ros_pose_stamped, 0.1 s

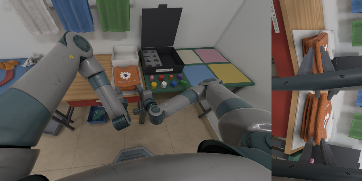R 541 -101 97, 94 15 -31, 31 0 95, 22. L 543 36 96, 95 5 -31, 31 -1 95, 22. Base. Camera 129 -14 608, 60 -10 -79, -17 -99 0
right_pose: {position: {x: 0.5410, y: -0.1010, z: 0.0971}, orientation: {x: 0.541, y: 0.602, z: 0.457, w: 0.370}}
right_gripper: {position: 0.0220}
left_pose: {position: {x: 0.5425, y: 0.0356, z: 0.0958}, orientation: {x: 0.563, y: 0.581, z: 0.431, w: 0.400}}
left_gripper: {position: 0.0217}
base: {forward: 0.0000, left: 0.0000, turn_left: 0.000}

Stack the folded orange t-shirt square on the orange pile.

right_pose: {position: {x: 0.5410, y: -0.1018, z: 0.1010}, orientation: {x: 0.541, y: 0.601, z: 0.457, w: 0.370}}
left_pose: {position: {x: 0.5427, y: 0.0359, z: 0.0999}, orientation: {x: 0.563, y: 0.581, z: 0.431, w: 0.400}}
base: {forward: 0.0002, left: 0.0001, turn_left: 0.000}
